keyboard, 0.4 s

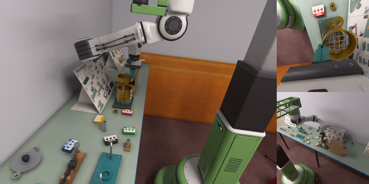R -1 387 989, 1 100 0, -100 1 10, 4. Base. Camera 586, 5 44 90, 99 -10 0

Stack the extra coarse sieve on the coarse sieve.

> d4 f19 w5 x4
